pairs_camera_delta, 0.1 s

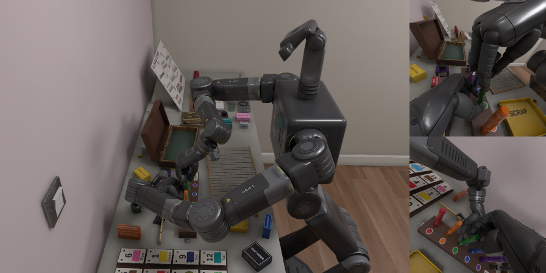R -63 158 1259, -2 83 55, -100 3 -8, 0, tips 2 36 124, 28 58 125, 7 45 72, -10 40 64, -21 40 58. L -68 222 1301, 73 57 37, -1 55 -83, 3, tips 16 -34 124, 16 -59 125, 7 -45 63, -10 -43 56, -22 -42 51. Base. Camera 980, 2 -83 -56

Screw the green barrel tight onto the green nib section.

R: position x=+0 y=+0 z=+0 grip=-1 thumb thumb_x=+8 thumb_y=+9 thumb_z=-1 index index_x=-5 index_y=-9 index_z=-2 middle middle_x=+0 middle_y=+0 middle_z=-1 little little_x=+0 little_y=+0 little_z=+0 | L: position x=+0 y=+0 z=+0 grip=-3 thumb thumb_x=+0 thumb_y=-10 thumb_z=-3 index index_x=+2 index_y=+9 index_z=-3 middle middle_x=+0 middle_y=+0 middle_z=+0 ring ring_x=+0 ring_y=+1 ring_z=+0 little little_x=+1 little_y=+1 little_z=+1 | base forward=+0 left=+0 turn_left=+0.0
